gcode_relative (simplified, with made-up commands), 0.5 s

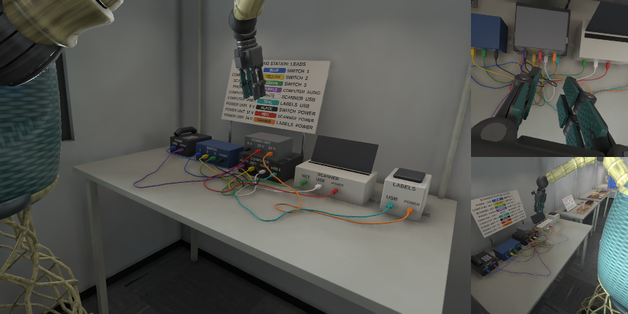R 771 -161 1123, 29 -3 -96, -13 -99 -1, 36. Base. Camera -68 -806 1188, 73 62 -27, 66 -75 4

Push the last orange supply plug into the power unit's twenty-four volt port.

M2
